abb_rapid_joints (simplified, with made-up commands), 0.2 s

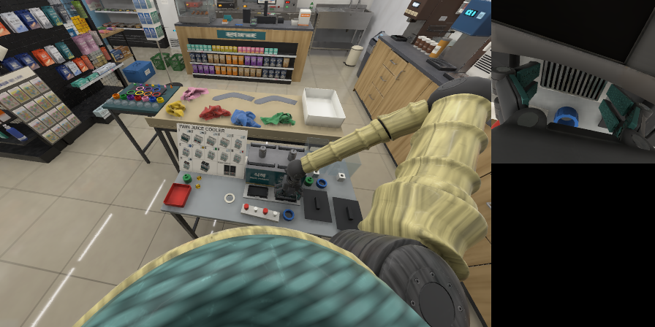R joints 116 64 17 128 -116 -45 97, 457 -397 45, 0 0 -100, -49 -87 0, 108. Torso joints 727. Base. Head -21 50. Camera 123 -28 851, 60 -22 -77, -35 -94 0
MoveAbsJ [116.0,64.4,16.9,127.9,-115.9,-45.2,96.5], v10, fine, tool0;
g_MoveTo 108.2;
Set_torso [727.0];
Set_base [0.0,0.0,0.0];
Set_head [-20.7,50.4];

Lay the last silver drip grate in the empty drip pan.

MoveAbsJ [122.2,66.8,15.3,130.3,-112.4,-48.6,93.3], v200, fine, tool0;
Set_head [-20.6,50.4];
